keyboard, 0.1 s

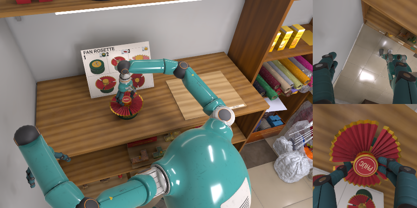R -128 979 907, 0 100 0, -68 0 -73, 62, tips 0 -40 145, 12 39 146, -12 39 146. L -372 852 400, 0 100 0, 74 0 67, 126, tips 0 75 145, 12 -74 147, -12 -74 147. Base. Camera 1089, 3 74 67, 100 -5 0

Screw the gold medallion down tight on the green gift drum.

R> q12
